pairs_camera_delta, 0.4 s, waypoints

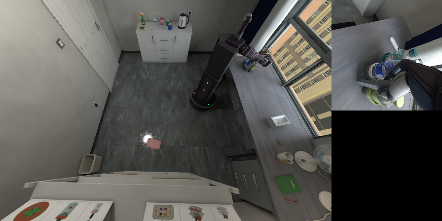R 1331 -736 1695, 26 61 75, 2 -78 62, 5, tips 14 19 105, 14 40 104, 6 33 62, -8 30 61, -18 35 43. Base. Camera 2148, 0 -45 -90

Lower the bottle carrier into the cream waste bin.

position x=+0 y=-5 z=-11 rotation rx=+0.0 ry=-0.1 rz=-0.5 grip=-5 thumb thumb_x=+0 thumb_y=+26 thumb_z=-8 index index_x=+3 index_y=-17 index_z=-9 middle middle_x=+0 middle_y=-3 middle_z=+0 ring ring_x=+0 ring_y=-1 ring_z=+2 little little_x=+0 little_y=-1 little_z=+1
